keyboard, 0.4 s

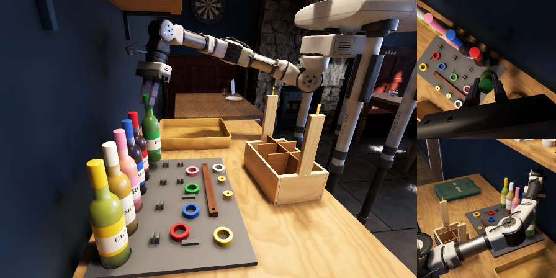R -196 165 676, -21 93 -31, -83 0 57, 25. Base. Camera 427, 1 40 92, 100 -2 0

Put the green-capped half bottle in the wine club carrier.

> d88 r29 s13 e6 x25
